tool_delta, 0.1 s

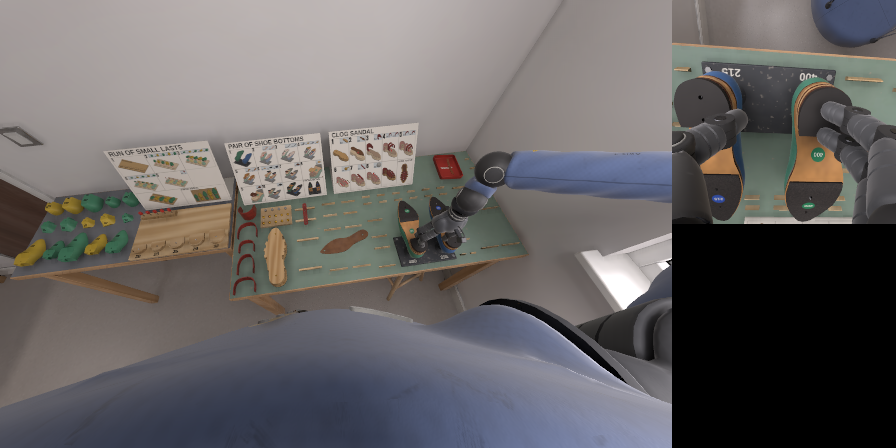R 373 786 373, -4 100 -1, -99 -4 -15, 76, tips 0 -50 177, 15 48 178, -15 48 178. Base. Camera 942, 0 87 49, 100 0 0

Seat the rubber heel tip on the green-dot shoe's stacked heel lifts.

R500509495504500499504t500499500i500504501m500503501 B500500500
